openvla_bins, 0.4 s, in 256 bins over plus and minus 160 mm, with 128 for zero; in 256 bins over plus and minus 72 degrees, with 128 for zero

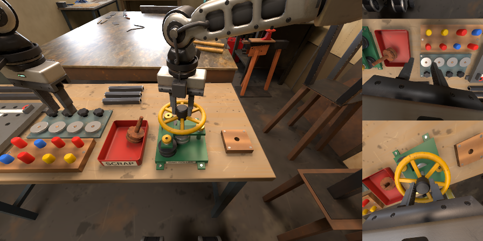R 3 -29 419, 0 70 72, 98 13 -13, 35. L -317 -33 383, 0 70 71, -98 -16 15, 44. Base. Head 0 46. Camera 1232, 0 -70 -72

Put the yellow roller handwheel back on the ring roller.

128 129 131 128 128 128 57 128 128 128 128 128 128 102 128 128 128 128 128
